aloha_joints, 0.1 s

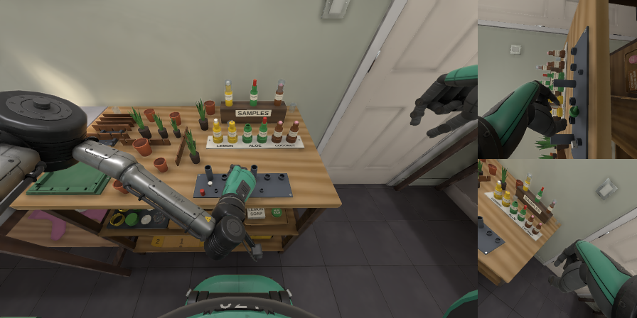R joints 146 102 -109 126 -90 84 -164, 391 -370 272, 0 0 -100, 98 18 0, 10, tips 15 29 125, 15 65 125, 6 43 74, -10 40 66, -21 39 59. L joints 95 20 -124 132 1 -98 69, 408 16 54, 67 37 -64, -65 71 -27, 19, tips 15 -23 124, 15 -71 125, 7 -43 74, -10 -40 66, -22 -39 59. Torso joints 253. Base. Head 0 42. Camera 133 0 463, 66 0 -75, 0 -100 0
[1.656, 0.356, -2.164, 2.295, 0.014, -1.717, 1.213, 0.20, 0.015, -0.023, 0.124, 0.015, -0.071, 0.125, 0.007, -0.043, 0.074, -0.010, -0.040, 0.066, -0.022, -0.039, 0.059, 2.548, 1.779, -1.896, 2.198, -1.572, 1.468, -2.861, 0.11, 0.015, 0.029, 0.125, 0.015, 0.065, 0.125, 0.006, 0.043, 0.074, -0.010, 0.040, 0.066, -0.021, 0.039, 0.059, 0.253, 0.000, 0.000, 0.000, 0.000, 0.733]

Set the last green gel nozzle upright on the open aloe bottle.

[1.630, 0.336, -2.200, 2.258, -0.017, -1.709, 1.241, 0.20, 0.015, -0.023, 0.124, 0.015, -0.071, 0.125, 0.007, -0.043, 0.074, -0.010, -0.040, 0.066, -0.022, -0.040, 0.059, 2.546, 1.779, -1.898, 2.199, -1.574, 1.466, -2.861, 0.11, 0.015, 0.029, 0.125, 0.015, 0.064, 0.125, 0.006, 0.044, 0.074, -0.010, 0.040, 0.066, -0.022, 0.040, 0.059, 0.253, 0.000, 0.000, 0.000, 0.000, 0.733]
